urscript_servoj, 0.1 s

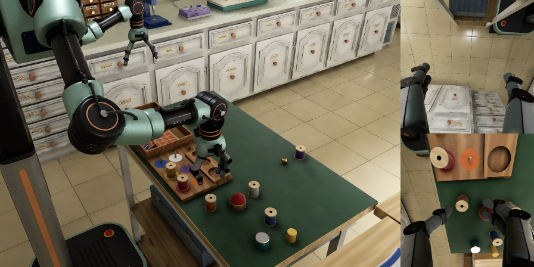R joints -17 53 103 51 -80 10, 351 -462 104, 0 0 -100, 100 0 0, 52, tips 0 -35 146, 12 34 147, -12 34 146. L joints 19 17 91 17 -109 0, 505 337 162, 0 0 -100, -100 0 0, 126, tips 0 75 145, 12 -74 147, -12 -74 146. Torso joints 872. Base. Camera -117 -1169 827, 44 71 -56, 84 -54 -2
servoj([-0.3042, 0.9328, 1.7970, 0.8913, -1.4028, 0.1789]) # right
rq_move(150) # right
set_thumb([0.000, -0.035, 0.146]) # right
set_index([0.012, 0.034, 0.147]) # right
set_middle([-0.012, 0.034, 0.146]) # right
servoj([0.3230, 0.2923, 1.5888, 0.2896, -1.9082, 0.0052]) # left
rq_move(0) # left
set_thumb([0.000, 0.075, 0.145]) # left
set_index([0.012, -0.074, 0.147]) # left
set_middle([-0.012, -0.074, 0.146]) # left
set_torso([0.872])
set_base([0.000, 0.000, 0.0000])

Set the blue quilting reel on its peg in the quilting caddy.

servoj([-0.2288, 0.9247, 1.6882, 0.9057, -1.4098, 0.0903]) # right
rq_move(149) # right
set_middle([-0.012, 0.033, 0.146]) # right
